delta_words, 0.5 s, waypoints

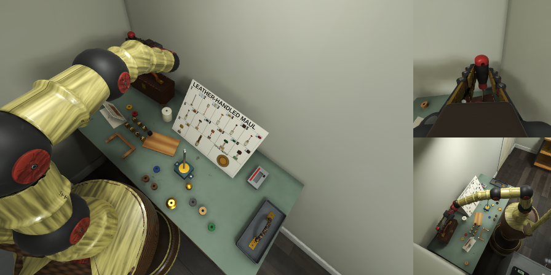R -283 595 843, -69 23 68, 70 0 71, 32. Base. Camera 886, 10 87 49, 99 -12 0

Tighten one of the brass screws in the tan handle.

R left 2 tipnear 11 tipright 11 close 3 B500500500
